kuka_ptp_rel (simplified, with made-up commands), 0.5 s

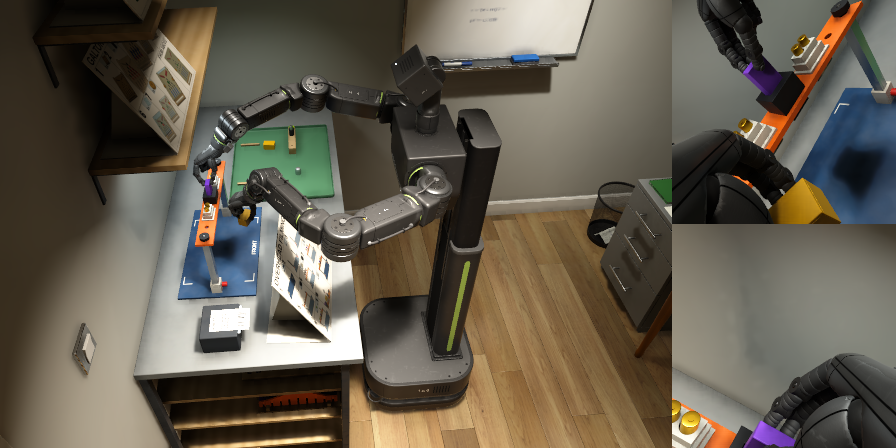R joints 105 11 -105 52 90 -53 54, 717 -25 311, 2 28 -96, 100 -6 0, 10, tips 13 28 104, 21 50 106, 5 51 105, -9 36 47, -18 35 43. L joints 97 37 -92 93 76 -60 34, 602 91 263, 0 -1 -100, -89 46 0, 25, tips 13 -19 105, 20 -56 105, 5 -56 106, -9 -36 47, -18 -35 42. Torso joints 759. Base. Camera 406 1322 1386, -5 -72 -69, -100 8 -2

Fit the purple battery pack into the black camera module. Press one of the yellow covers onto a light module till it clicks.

R: PTP_REL {A1 -1.05, A2 0.36, A3 -0.38, A4 0.92, A5 -1.16, A6 1.12, A7 1.06}
R: GRIP(0.0)
L: GRIP(9.7)
